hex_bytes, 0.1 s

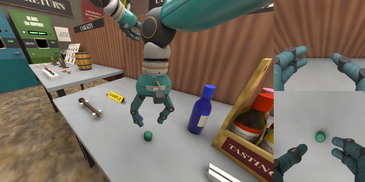R 42 203 217, 0 100 -3, -100 -1 -3, 44, tips 0 -31 145, 12 30 146, -12 30 146. L 26 -49 536, 61 43 66, 74 -1 -68, 44, tips 0 31 145, 12 -30 147, -12 -30 146. Base. Head 36 26. Camera 291, 0 43 90, 100 0 0

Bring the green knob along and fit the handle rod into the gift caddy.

7FE80E8448007FC7E2A79800800800800800800800800800800800800800800800A77800800800800800800800800800800800800800800
